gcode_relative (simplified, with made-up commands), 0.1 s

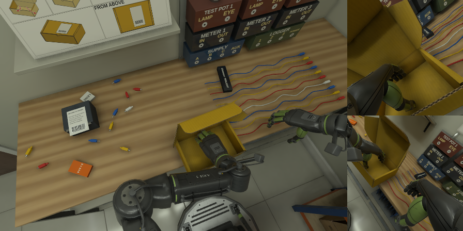R 387 -269 922, -3 10 -99, 93 38 1, 69, tips 15 5 125, 21 89 125, 4 89 125, -12 90 122, -27 90 109. L 448 -27 832, 22 1 -98, -98 -3 -22, 70, tips 15 -4 125, 21 -90 125, 4 -89 125, -12 -90 121, -27 -91 109. Base. Camera 309 168 1539, 41 -13 -90, -34 -94 -1

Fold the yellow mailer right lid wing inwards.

T1 G91 G1 X-0.7 Y-1.9 Z-0.5 A-1.5 B-0.4 C-0.1 S69.8
T2 G91 G1 X7.5 Y0.0 Z-0.1 A0.1 B-0.2 C0.0 S70.1
